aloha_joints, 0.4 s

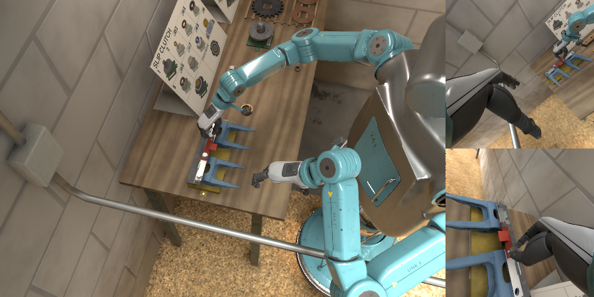R joints 39 47 -42 84 54 -52 4, 545 -312 948, 0 1 -100, 94 34 0, 1, tips 15 36 124, 16 60 125, 7 45 64. L joints 82 25 -50 122 64 -108 55, 408 60 1263, 0 0 -100, -90 43 0, 96, tips 15 12 123, 21 -106 124, 4 -107 125. Torso joints 430. Base. Camera 584 468 2256, -5 -48 -88, -98 18 -5
[1.428, 0.428, -0.877, 2.128, 1.113, -1.877, 0.952, 1.00, 0.015, 0.012, 0.123, 0.021, -0.106, 0.124, 0.004, -0.107, 0.125, 0.674, 0.813, -0.731, 1.467, 0.944, -0.906, 0.062, 0.02, 0.015, 0.036, 0.124, 0.016, 0.060, 0.125, 0.007, 0.045, 0.064, 0.430, 0.000, 0.000, 0.000]

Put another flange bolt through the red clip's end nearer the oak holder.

[1.428, 0.428, -0.878, 2.127, 1.113, -1.876, 0.952, 1.00, 0.015, 0.012, 0.123, 0.021, -0.106, 0.124, 0.004, -0.107, 0.125, 0.668, 0.801, -0.734, 1.442, 0.942, -0.887, 0.049, 0.00, 0.017, 0.053, 0.117, 0.019, 0.042, 0.118, 0.007, 0.045, 0.063, 0.430, 0.000, 0.000, 0.000]
